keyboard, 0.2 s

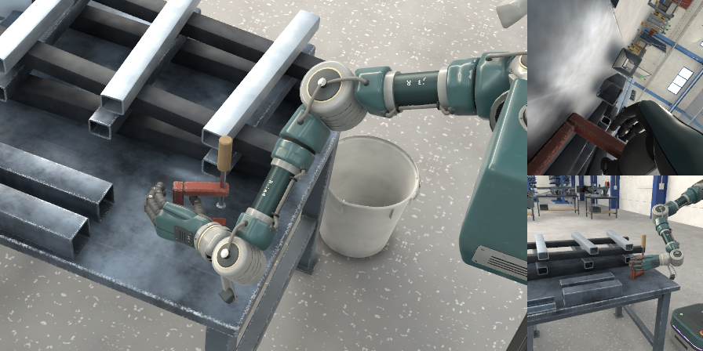R -58 1179 1030, -6 21 98, -100 6 -7, 41, tips 14 19 124, 22 75 125, 4 75 125, -13 75 121, -27 75 110. Camera 1923, 6 73 68, 100 -9 0

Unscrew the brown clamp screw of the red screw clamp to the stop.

> s1 index -1 1 0
